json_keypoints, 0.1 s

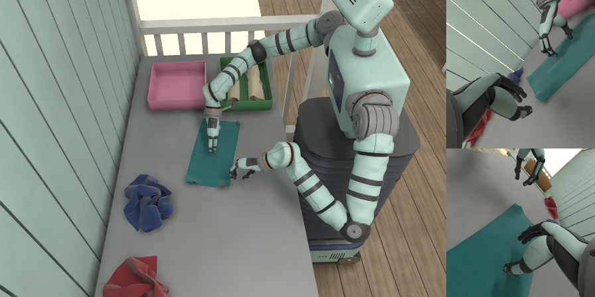R 514 24 38, 0 1 -100, 17 99 1, 55, tips 13 6 105, 18 73 106, 4 74 105. L 428 213 83, 26 0 -96, -95 17 -26, 18, tips 13 -24 104, 18 -55 106, 3 -55 106. Base. Camera 483 920 1067, 0 -65 -76, -100 2 -2
{"right": {"points": [513.8, 23.4, 157.5, 508.0, -12.4, 37.2, 520.7, 61.0, 37.9], "thumb": [12.8, 6.3, 104.7], "index": [17.6, 72.9, 105.5], "middle": [3.9, 73.9, 105.5]}, "left": {"points": [396.5, 213.1, 198.5, 409.9, 216.2, 77.8, 446.2, 209.7, 87.7], "thumb": [12.8, -24.0, 104.1], "index": [17.9, -54.9, 105.6], "middle": [3.3, -54.8, 105.5]}, "base": [0.0, 0.0, 0.000]}

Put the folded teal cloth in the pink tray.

{"right": {"points": [513.2, 24.1, 149.5, 508.4, -6.5, 29.3, 519.3, 56.6, 29.8], "thumb": [12.7, 13.0, 104.2], "index": [17.6, 70.1, 105.5], "middle": [3.9, 72.6, 105.0]}, "left": {"points": [396.6, 212.9, 198.5, 409.9, 216.1, 77.7, 446.4, 209.6, 87.7], "thumb": [12.8, -23.9, 104.6], "index": [18.1, -55.6, 105.5], "middle": [3.3, -54.7, 104.7]}, "base": [0.1, -0.1, 0.000]}
